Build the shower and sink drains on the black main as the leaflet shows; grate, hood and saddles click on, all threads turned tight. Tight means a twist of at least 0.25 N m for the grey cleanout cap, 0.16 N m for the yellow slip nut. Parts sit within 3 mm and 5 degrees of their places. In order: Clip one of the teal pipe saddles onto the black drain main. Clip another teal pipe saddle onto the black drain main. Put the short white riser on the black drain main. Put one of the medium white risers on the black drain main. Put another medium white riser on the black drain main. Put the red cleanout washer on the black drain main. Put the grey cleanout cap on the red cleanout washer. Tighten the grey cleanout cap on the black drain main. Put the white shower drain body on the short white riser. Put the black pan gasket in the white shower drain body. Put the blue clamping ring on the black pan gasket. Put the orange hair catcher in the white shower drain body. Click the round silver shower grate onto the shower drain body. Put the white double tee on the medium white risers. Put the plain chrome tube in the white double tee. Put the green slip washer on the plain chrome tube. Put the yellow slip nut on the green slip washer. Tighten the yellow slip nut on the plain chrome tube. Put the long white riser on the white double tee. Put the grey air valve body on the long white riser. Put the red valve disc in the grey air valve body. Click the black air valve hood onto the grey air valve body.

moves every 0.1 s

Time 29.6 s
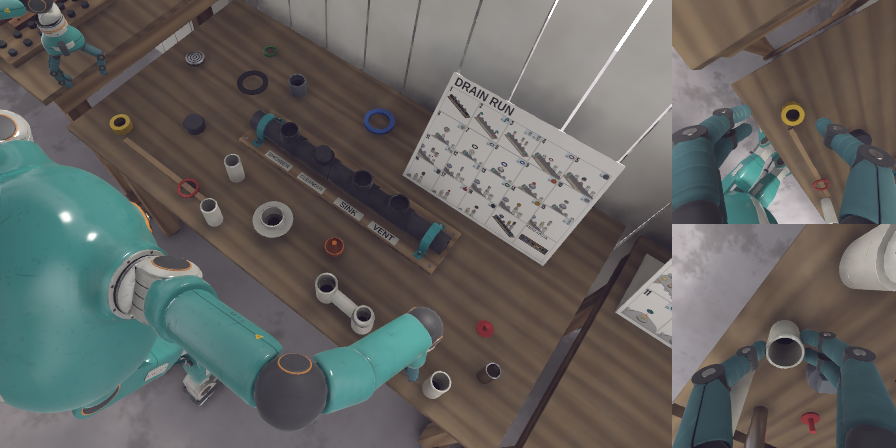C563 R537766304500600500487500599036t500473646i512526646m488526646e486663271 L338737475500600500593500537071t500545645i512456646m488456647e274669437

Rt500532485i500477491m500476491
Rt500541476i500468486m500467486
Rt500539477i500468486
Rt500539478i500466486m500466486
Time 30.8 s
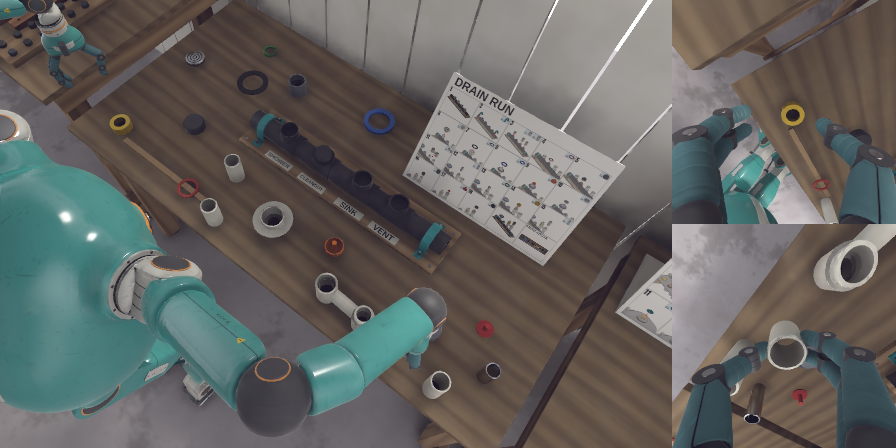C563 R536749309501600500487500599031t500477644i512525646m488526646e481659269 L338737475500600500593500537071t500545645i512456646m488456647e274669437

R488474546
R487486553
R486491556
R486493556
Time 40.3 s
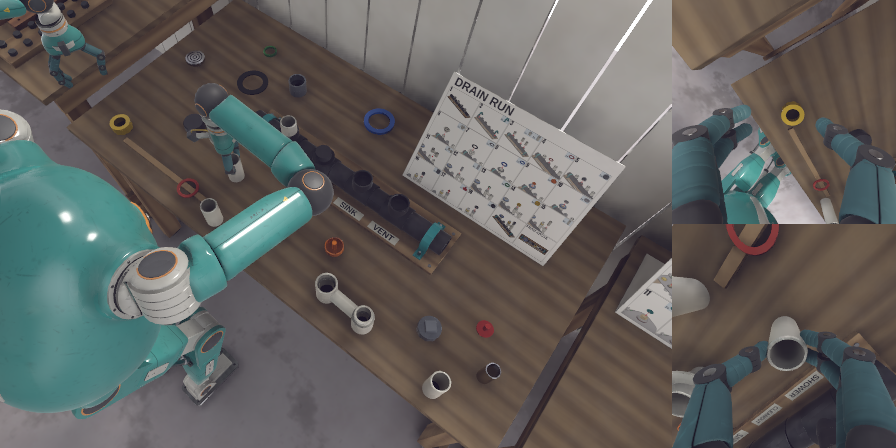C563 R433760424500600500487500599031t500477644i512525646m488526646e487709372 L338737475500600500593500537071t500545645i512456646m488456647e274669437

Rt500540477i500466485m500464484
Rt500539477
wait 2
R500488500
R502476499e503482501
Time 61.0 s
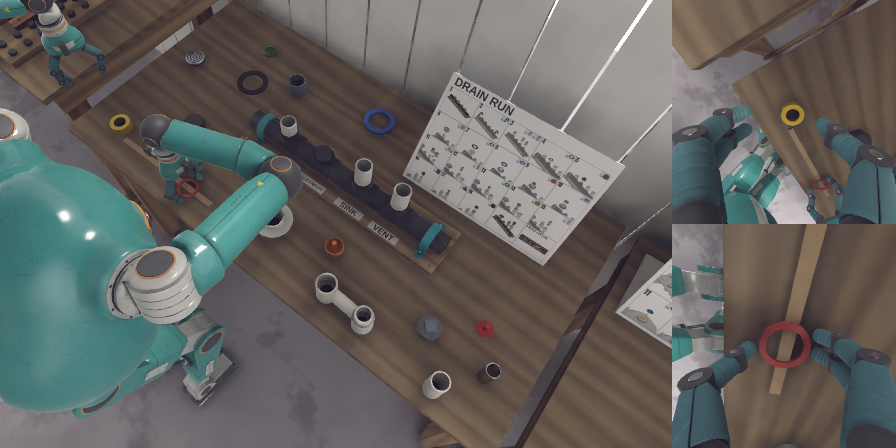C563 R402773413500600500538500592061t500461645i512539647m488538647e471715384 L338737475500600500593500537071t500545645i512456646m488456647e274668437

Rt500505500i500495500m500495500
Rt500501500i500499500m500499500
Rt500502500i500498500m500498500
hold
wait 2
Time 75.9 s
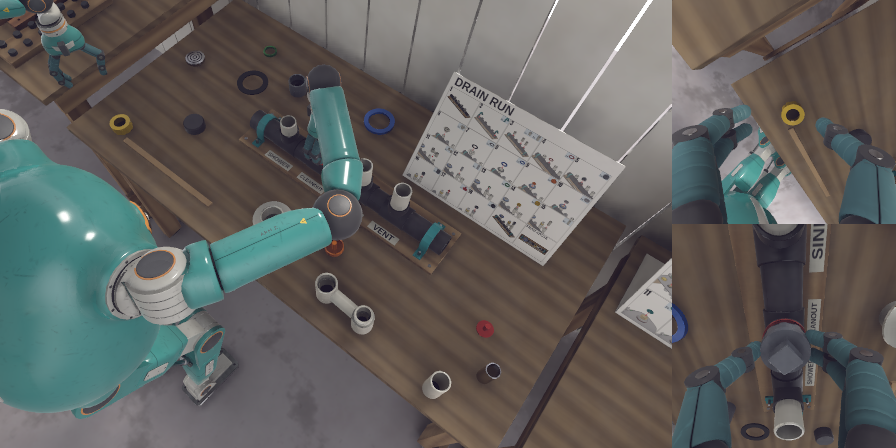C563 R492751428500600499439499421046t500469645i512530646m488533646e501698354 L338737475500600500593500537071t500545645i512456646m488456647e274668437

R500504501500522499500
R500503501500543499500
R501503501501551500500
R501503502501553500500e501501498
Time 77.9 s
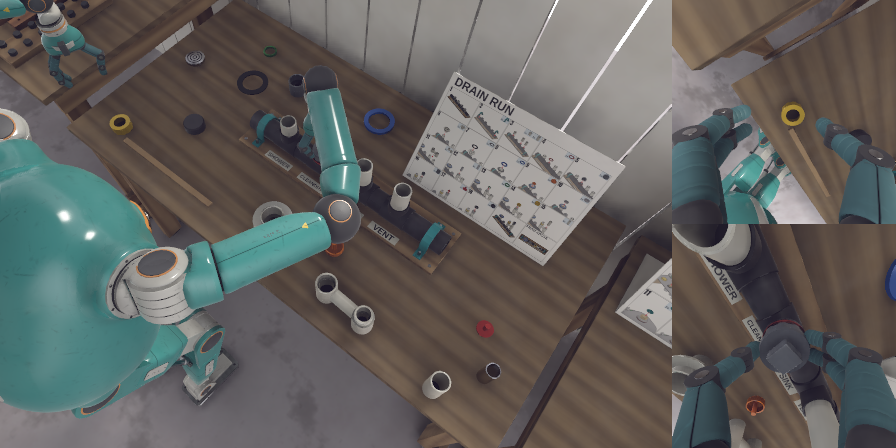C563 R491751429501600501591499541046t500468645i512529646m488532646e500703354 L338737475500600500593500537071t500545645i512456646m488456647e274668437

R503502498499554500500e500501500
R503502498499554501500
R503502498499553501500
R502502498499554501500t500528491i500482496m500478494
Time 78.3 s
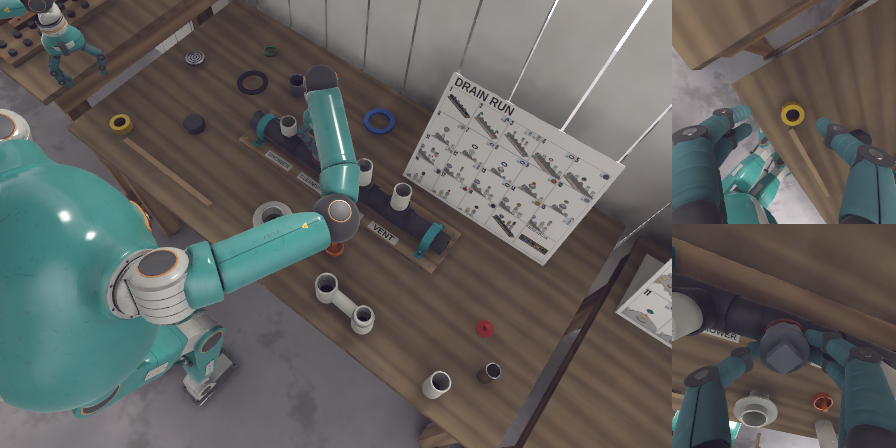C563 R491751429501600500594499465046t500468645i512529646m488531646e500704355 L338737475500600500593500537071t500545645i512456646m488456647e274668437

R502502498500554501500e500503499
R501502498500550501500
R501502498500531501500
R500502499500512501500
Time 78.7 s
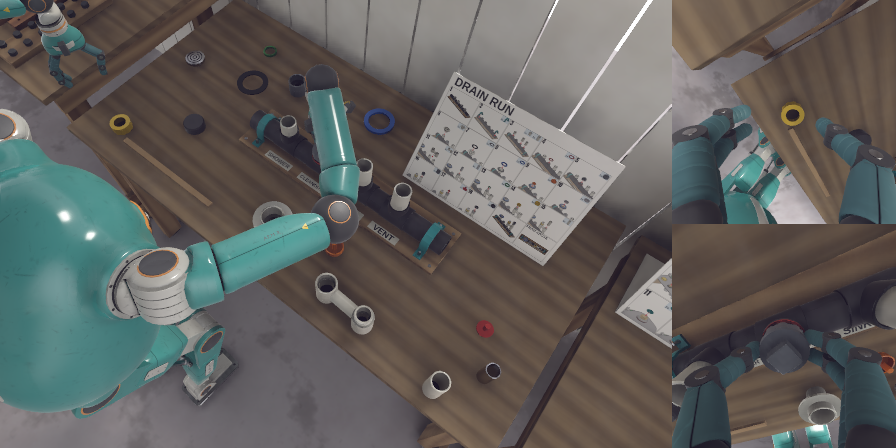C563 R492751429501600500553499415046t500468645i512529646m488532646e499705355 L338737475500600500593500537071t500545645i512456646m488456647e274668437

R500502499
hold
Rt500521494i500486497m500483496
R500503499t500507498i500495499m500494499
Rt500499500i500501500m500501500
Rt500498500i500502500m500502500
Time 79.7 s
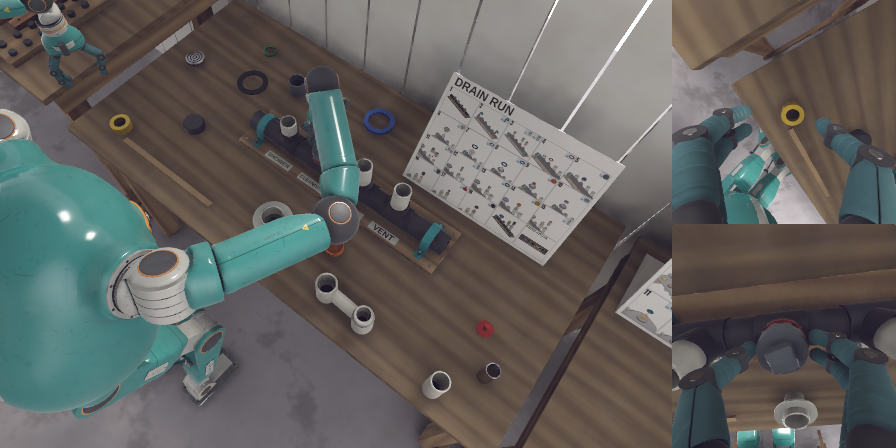C563 R492752428501600500575499434057t500461645i512535646m488537646e499705355 L338737475500600500593500537071t500545645i512456646m488456647e274668437

R499499500500447500500t500496500e502492497
R500499500501447500500t500499500
R501499499501447500500i500501500
R500500499500446500500t500501500
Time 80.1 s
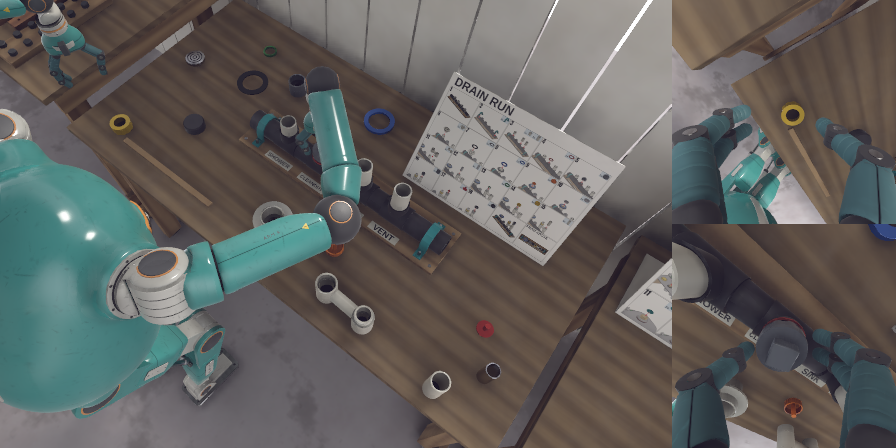C563 R492751428500600501598500518065t500458645i512539647m488540647e500703354 L338737475500600500593500537071t500545645i512456646m488456647e274668437

R500501500500446499500
R500500500500447499500
R500500500500447500500
R501500500500446500500e501494499
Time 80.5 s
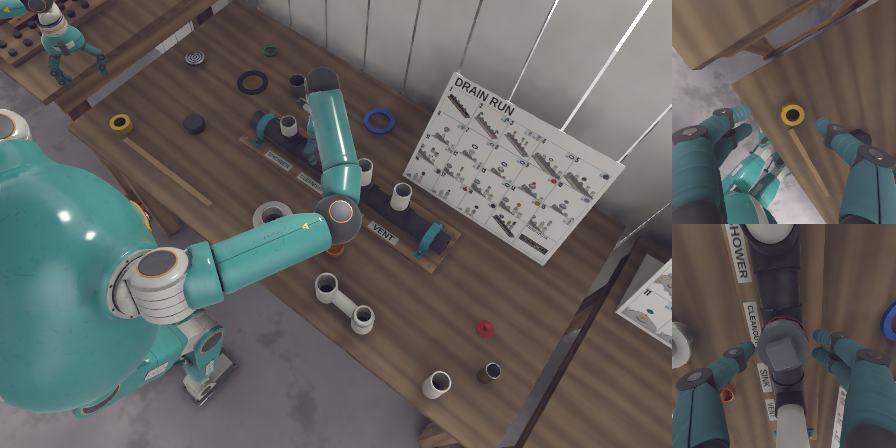C563 R492751428500600501556499583064t500459645i512540647m488540647e500703354 L338737475500600500593500537071t500545645i512456646m488456647e274668437

R501500500500446499500
R500499500500447499500
R500500500500448500500
R501500500500447500500
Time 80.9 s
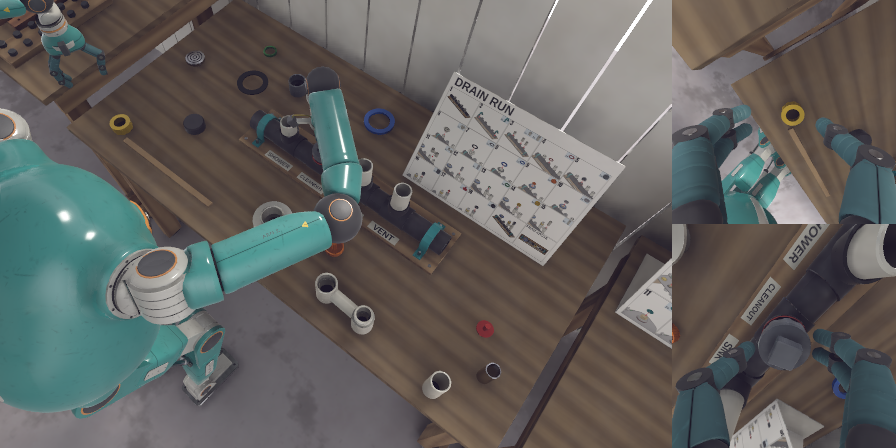C563 R492751428500600501489499599064t500459645i512540647m488540647e501701354 L338737475500600500593500537071t500545645i512456646m488456647e274668437

R501500500500447500500
R500500500500447500500e501494499
R500500500500447500500
R501500500500446499500
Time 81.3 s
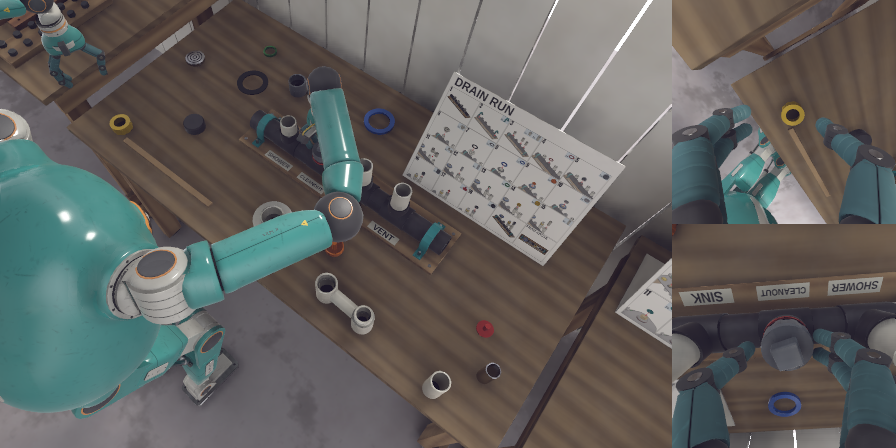C563 R492751428499600500416500554064t500459645i512540647m488540647e501699354 L338737475500600500593500537071t500545645i512456646m488456647e274668437

R500500501500446499500
R500500501500447500500
R500500501500447500500
R500500501500447500500e500495499
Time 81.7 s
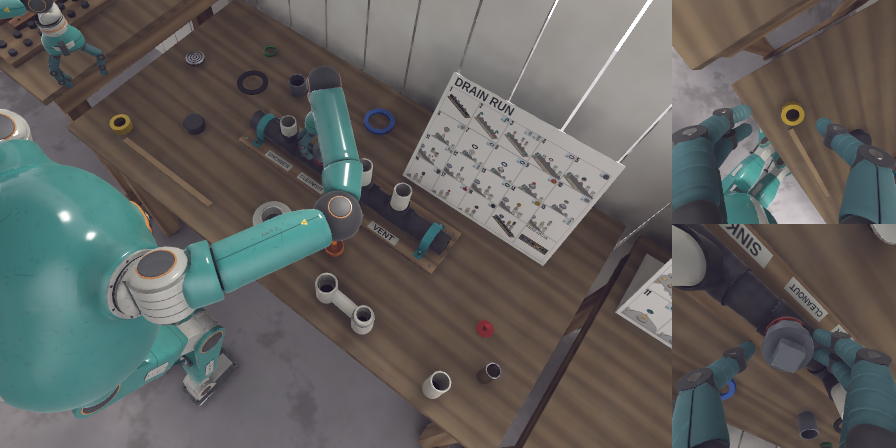C563 R492751428500600500401500487064t500459645i512540647m488540647e500700354 L338737475500600500593500537071t500545645i512456646m488456647e274668437

R500500500500447499500
R500499500500446499500
R499500500500446500500
R499500501500447500500
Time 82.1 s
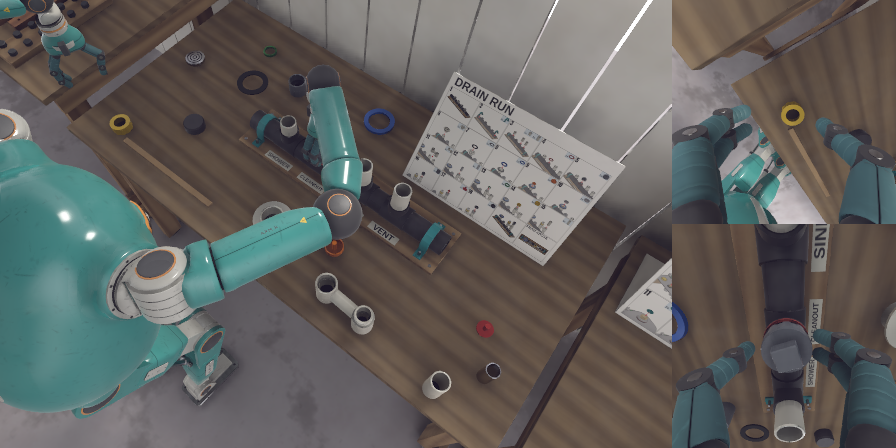C563 R492751429500600499440500420064t500459645i512540647m488540647e500698354 L338737475500600500593500537071t500545645i512456646m488456647e274668437

R500501500500450500500
R500500500500469500500
hold
hold
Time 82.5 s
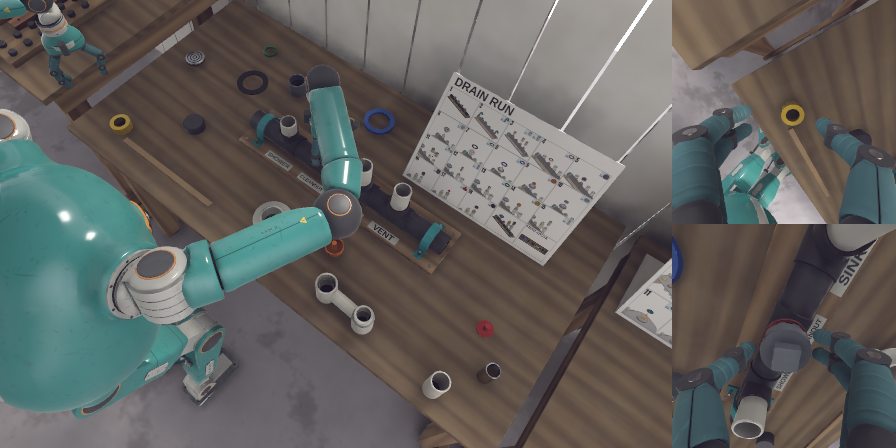C563 R492751429500600499483499401064t500459645i512540647m488540647e500698355 L338737475500600500593500537071t500545645i512456646m488456647e274668437

R500500500500500500500
hold
Rt500504500i500496500m500496500
Rt500512500i500488500m500488500
Rt500512500i500488500m500488500
Rt500502500i500498500m500498500
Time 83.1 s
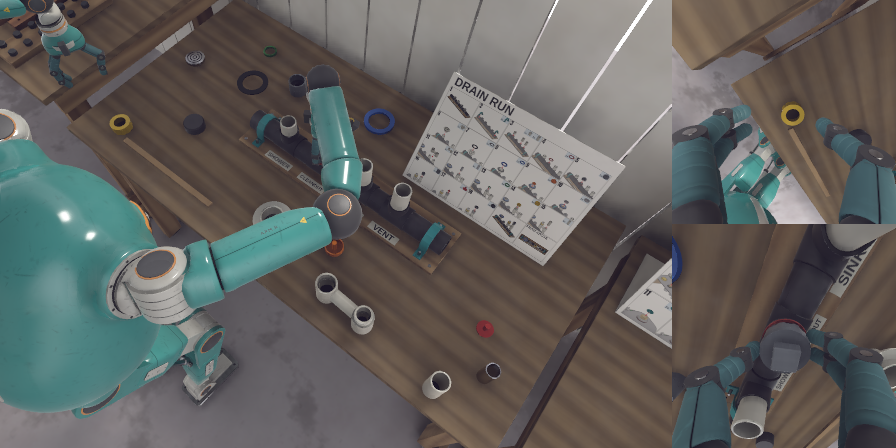C563 R492751428500600499483499401051t500466646i512533647m488534647e500698355 L338737475500600500593500537071t500545645i512456646m488456647e274668437

Rt500508498i500495498m500493498
Rt500519494i500487496m500485496
R500500501500503500500t500525492i500481495m500479495
R500500500500522500500e500498500
R500500500500542500500t500526491i500479495m500476494
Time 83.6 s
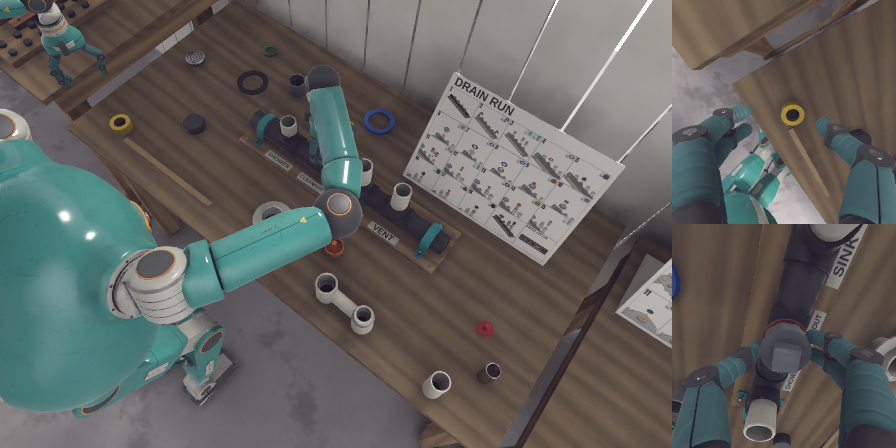C563 R492751428500600499462499408047t500469645i512531646m488533646e500698355 L338736475500600500593500537071t500545645i512456646m488456647e274668437

R500500500500551500500
R501500500500554500500
R501500501501554500500e501500499
R501500501501554500500
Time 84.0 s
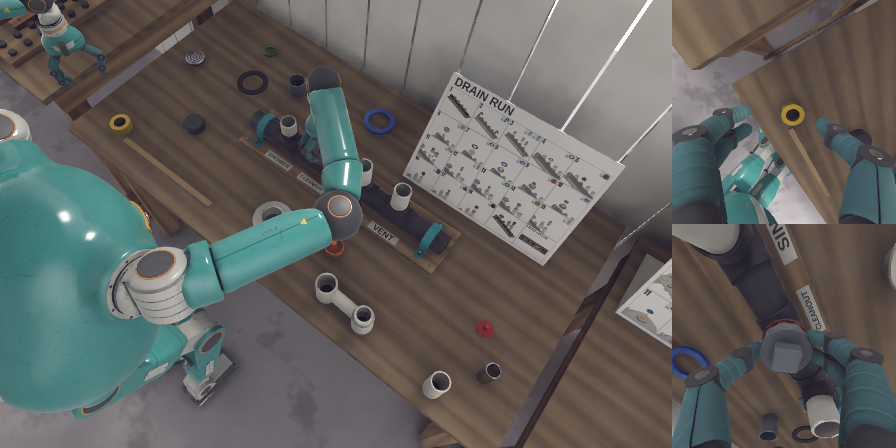C563 R492752428500600500407500462046t500469644i512531646m488534646e501699354 L338737475500600500593500537071t500545645i512456646m488456647e274668437

R501500501500553500500
R501500502500553500500
R501500502500554500500
R502500502501554500500e500500500
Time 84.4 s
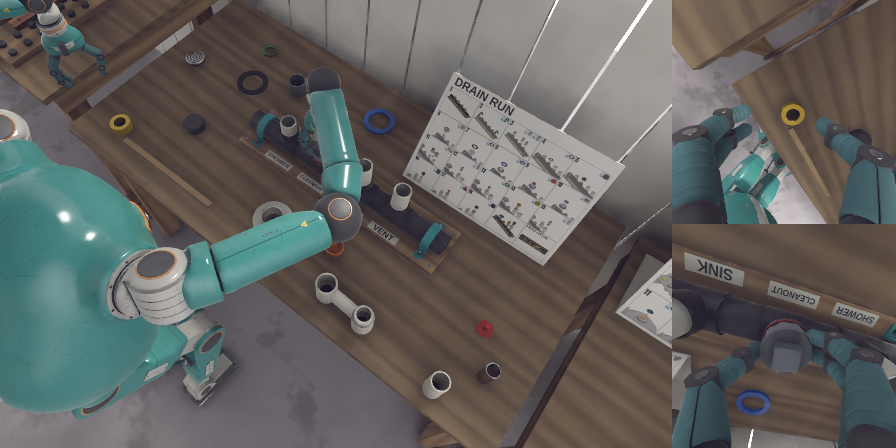C563 R491752428499600500408499540046t500469644i512531646m488533646e501700354 L338736475500600500593500537071t500545645i512456646m488456647e274668437

R502500502500553500500
R502500502500554500500
R503500502500554499500
R503500502500554499500e500499500
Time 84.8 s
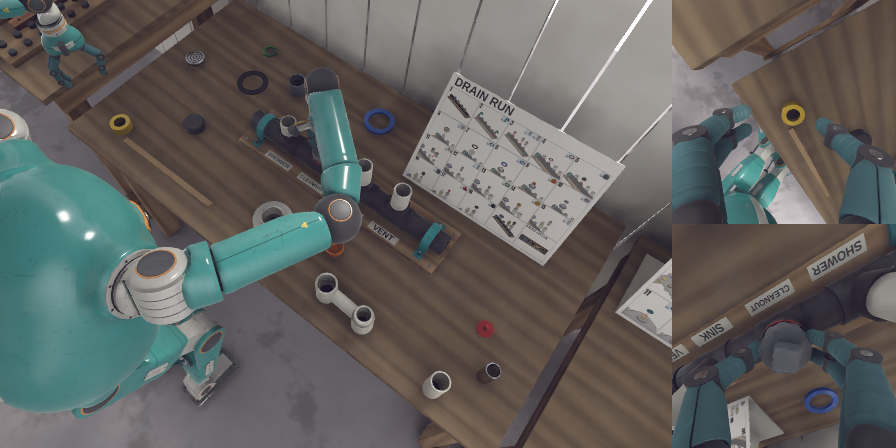C563 R491752428499600500455500589046t500469644i512531646m488533646e500701354 L337737475500600500593500537071t500545645i512456646m488456647e274668437

R504500502500554500500
R504500501500554500500
R504500501500554499500
R504500500500554499500
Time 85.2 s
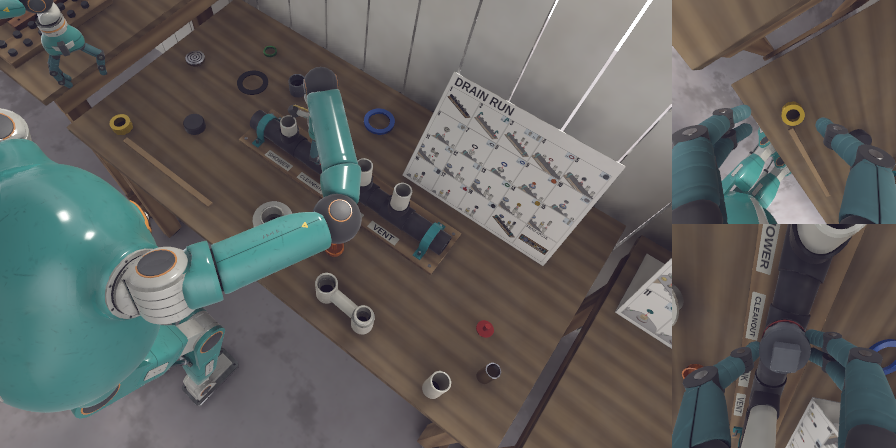C563 R491752428500600501542499591046t500468645i512530646m488532646e500702354 L338737475500600500593500537071t500545645i512456646m488456647e274668437

R504500500500554500500e500501501
R504500500500554500500
R504500499500553500500
R504500499499554500500
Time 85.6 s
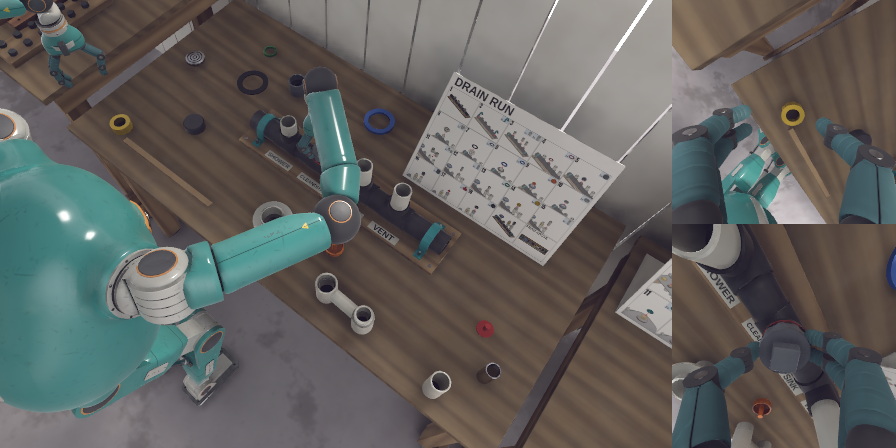C563 R491752429501600501594499534046t500468645i512530646m488532646e500703354 L338737475500600500593500537071t500545645i512456646m488456647e274668437

R503500499499554500500e499501501
R503500499499554500500
R503500498500554500500
R502500498500554500500
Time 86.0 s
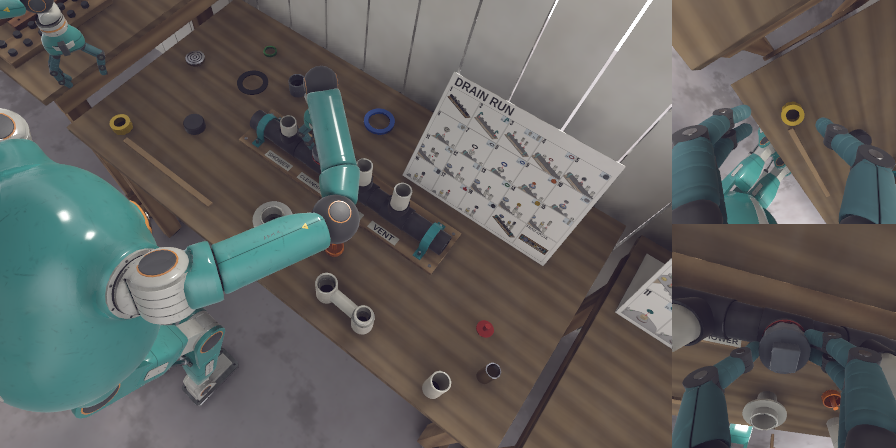C563 R491752429501600500590499456046t500468645i512530646m488532646e500704355 L338737475500600500593500537071t500545645i512456646m488456647e274668437

R502500499500553501500e500502500
R502500499500550501500
R501500499500532500500
hold
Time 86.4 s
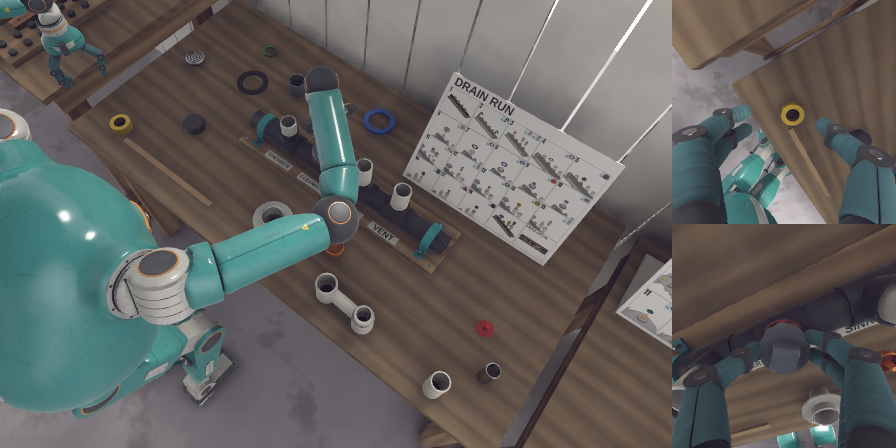C563 R492752429501600500551499414046t500468645i512530646m488532646e499706355 L338737475500600500593500537071t500545645i512456646m488456647e274668437

R501500499500502500500
hold
Rt500521494i500486496m500483496
R501501499t500507499i500495499m500494499
Rt500499500i500501500m500501500
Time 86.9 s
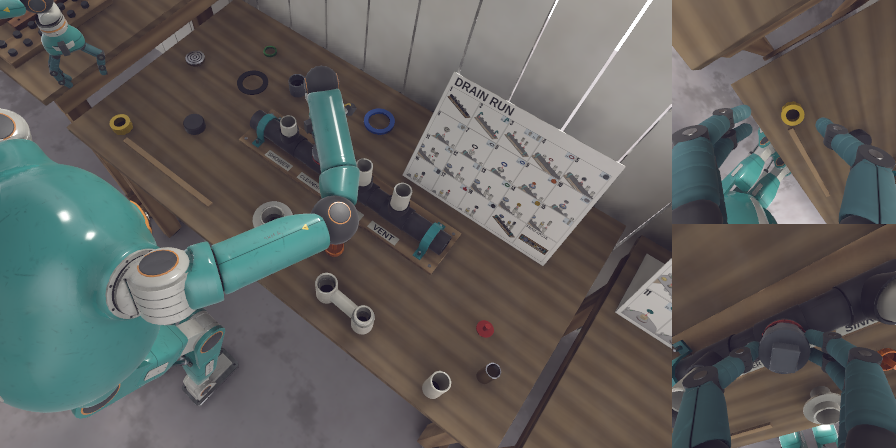C563 R492752429501600500550499414048t500466645i512530646m488532647e499706355 L338737475500600500593500537071t500545645i512456646m488456647e274668437

Rt500498500i500502500m500502500
R500500500500496500500t500498500i500504500m500503500
R500500500500478500500t500497500i500505500m500504500
R499500500500458500500t500494500i500508500m500506500
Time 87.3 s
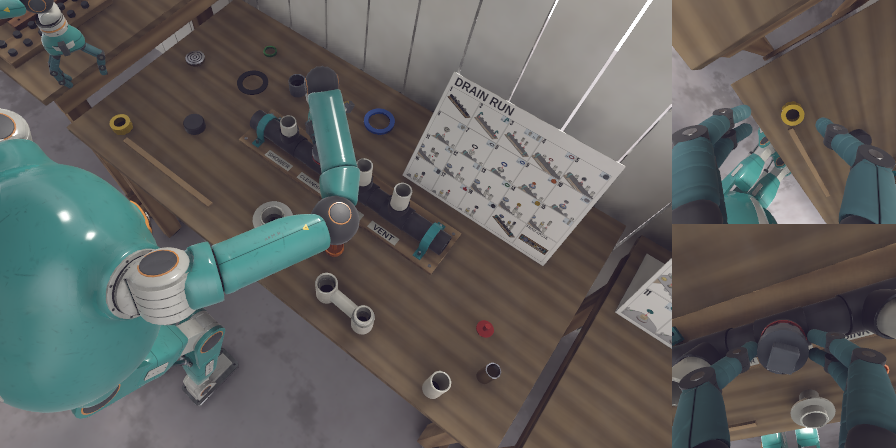C563 R492752429501600500568499427056t500462645i512534646m488536647e499705355 L338737475500600500593500537071t500545645i512456646m488456647e274668437

R499500500500449500500e502493498
R499500500500446500500t500497500
R500499499500446500500
R500499499500446500500
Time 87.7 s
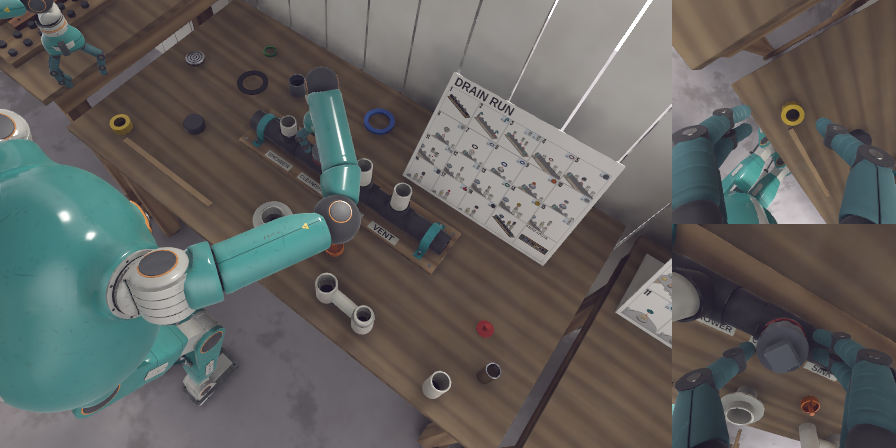C563 R492752428501600500600499498064t500459645i512540646m488540646e500704354 L338737475500600500593500537071t500545645i512456646m488456647e274668437

R500500500500447500500
R500500500500447500500
R500500500500447500500e501495498
R501500499500447499500
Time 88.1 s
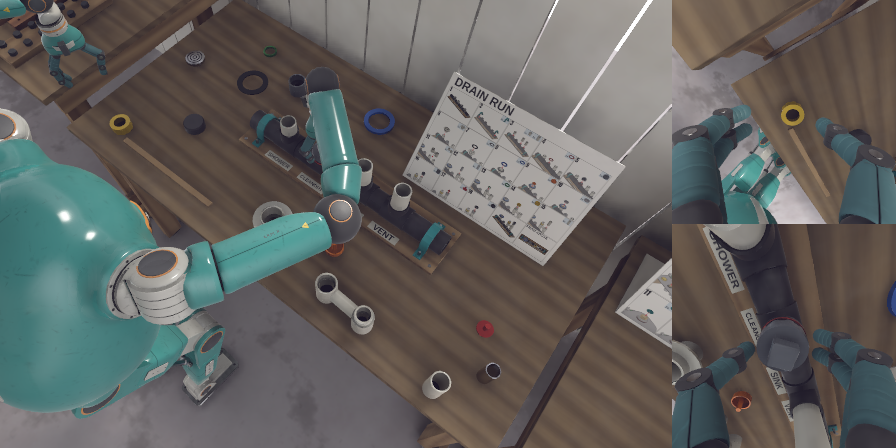C563 R492752428500600500572499570064t500459645i512540646m488540646e500702354 L338736475500600500593500537071t500545645i512456646m488456647e274668437

R501500500501447499500
R500500500500446500500
R500500500500447500500
R500500500500446500500
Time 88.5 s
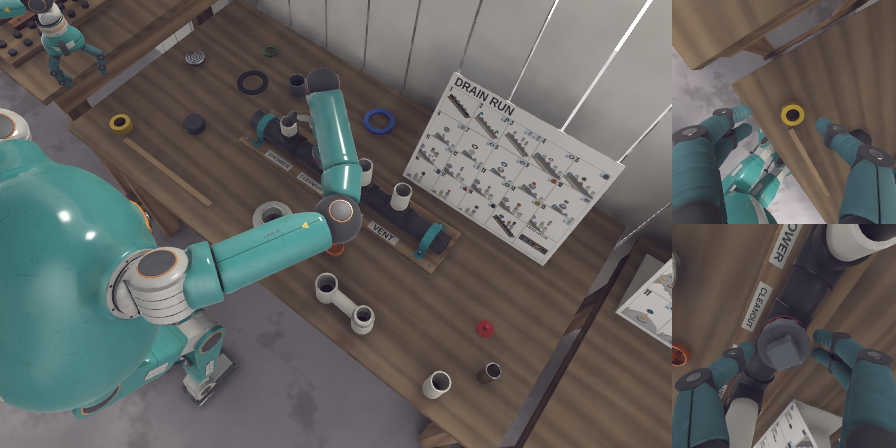C563 R492752428500600501500499600064t500459645i512540646m488540646e500702354 L338737475500600500593500537071t500545645i512456646m488456647e274668437

R501500500500446500500e501494499
R501500500500446499500
R501499500500446499500
R500500500500447500500
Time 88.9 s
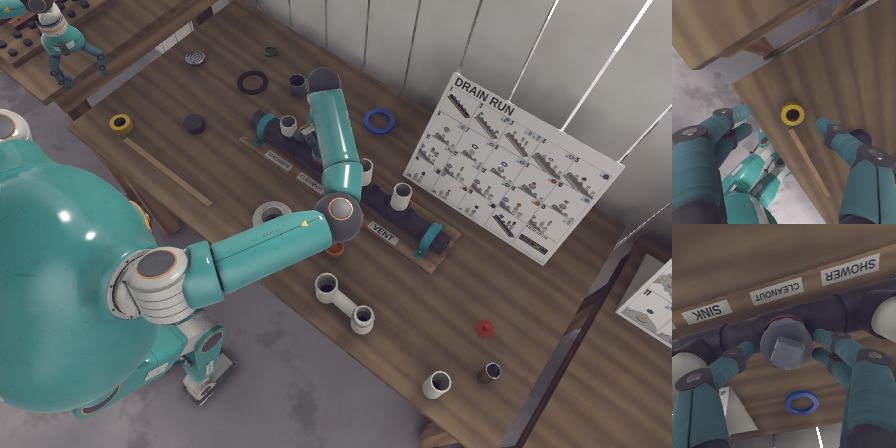C563 R492752428500600500429500570064t500459645i512540646m488540646e501700353 L338737475500600500593500537071t500545645i512456646m488456647e274668437

R500500501500447500500
R500500501500446500500
R500500501500446499500e500495500
R500500500500446499500
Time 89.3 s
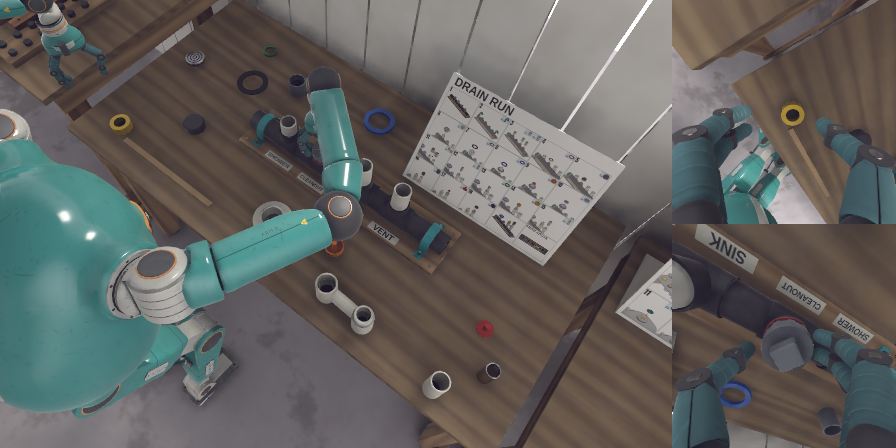C563 R492752428500600500400500498064t500459645i512540646m488540646e501699354 L338737475500600500593500537071t500545645i512456646m488456647e274668437

R500499500500446500500
R500500500500446500500
R500500501500447500500
R500500501500446499500
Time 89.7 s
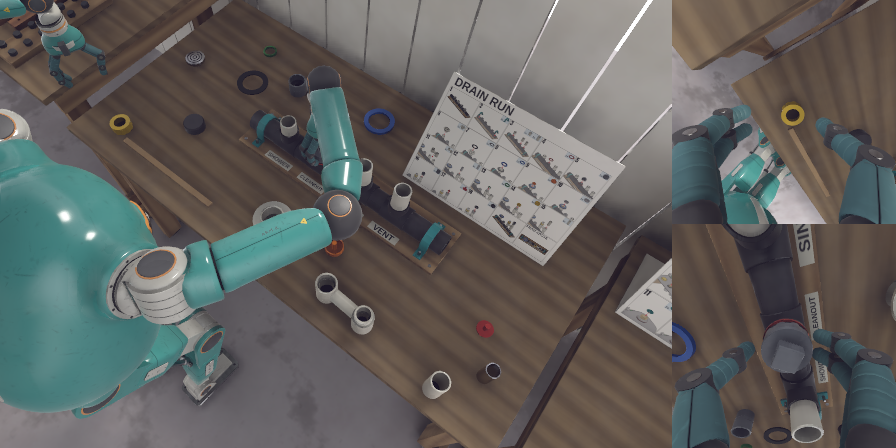C563 R492752429500600499432499427064t500459645i512540646m488540646e500699354 L338737475500600500593500537071t500545645i512456646m488456647e274668437

R499500501501447499500e500497501
R499500500500450500500
R500500500500469500500
R500501500500488500500
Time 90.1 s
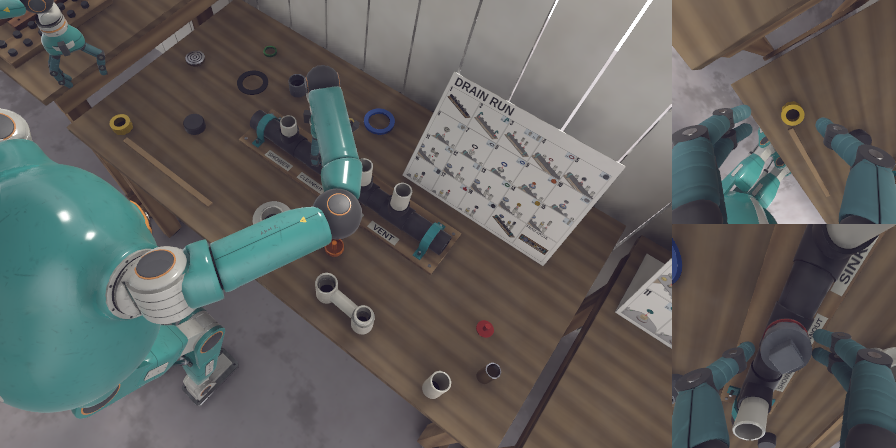C563 R492752429500600500483500401064t500459645i512540646m488540646e500698355 L338737475500600500593500537071t500545645i512456646m488456647e274668437

hold
hold
Rt500505500i500496500m500496500
Rt500512500i500488500m500488500
Rt500512500i500488500m500488500
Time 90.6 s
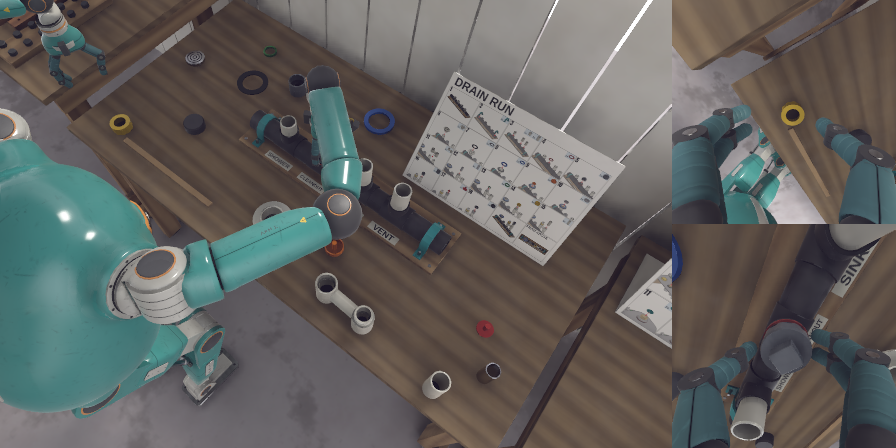C563 R492752429500600500484500401055t500463645i512536646m488536647e500698354 L338737475500600500593500537071t500545645i512456646m488456647e274668437

Rt500502500i500498500m500498500
Rt500508498i500494498m500493498
Rt500519494i500486496m500485496
R500500500500504500500t500525492i500481495m500480495
R500499500500522500500
